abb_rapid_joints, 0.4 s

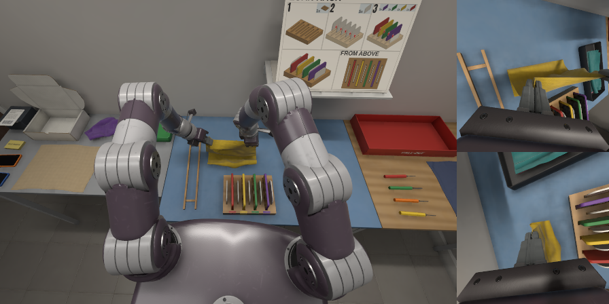R joints -23 51 7 92 -45 29 -27, 528 -70 967, 26 -25 -93, -96 -3 -26, 2. L joints 8 48 28 80 73 33 91, 539 136 931, 26 -50 -83, -32 -85 41, 6. Torso joints 816. Base. Head 5 57. Camera 14 7 1678, 54 4 -84, 8 -100 0
T_ROB_R: MoveAbsJ [-23.3,51.2,7.0,91.7,-44.7,28.7,-27.1], vmax, fine, tool0;
T_ROB_R: g_MoveTo 1.9;
T_ROB_L: MoveAbsJ [7.8,48.3,27.5,80.2,72.6,33.5,91.0], vmax, fine, tool0;
T_ROB_L: g_MoveTo 5.6;
Set_torso [816.1];
Set_base [0.0,0.0,0.0];
Set_head [4.6,57.2];

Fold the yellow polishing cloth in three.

T_ROB_R: MoveAbsJ [-24.4,51.6,9.9,93.8,-46.4,26.5,-23.1], vmax, fine, tool0;
T_ROB_R: g_MoveTo 0.5;
T_ROB_L: MoveAbsJ [8.2,49.4,30.1,81.0,74.0,32.8,88.1], vmax, fine, tool0;
T_ROB_L: g_MoveTo 0.1;
Set_base [0.0,-0.1,0.0];
Set_head [4.7,57.2];
